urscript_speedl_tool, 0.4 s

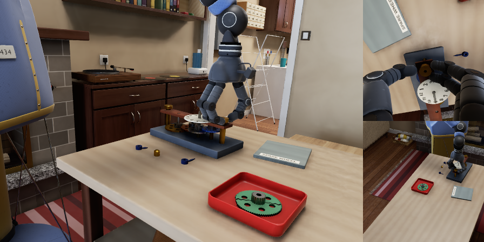R 128 192 734, 1 100 0, -85 1 -53, 27, tips 0 -25 158, 15 25 160, -15 24 160. Camera 278, 1 26 97, 100 -4 0

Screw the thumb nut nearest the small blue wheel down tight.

speedl(in_tool([-0.003, 0.000, 0.001, 0.00, -0.02, -1.84]), a=5)
rq_move(209)
set_thumb([0.000, 0.000, 0.000])
set_index([0.000, 0.000, 0.000])
set_middle([0.000, 0.000, 0.000])
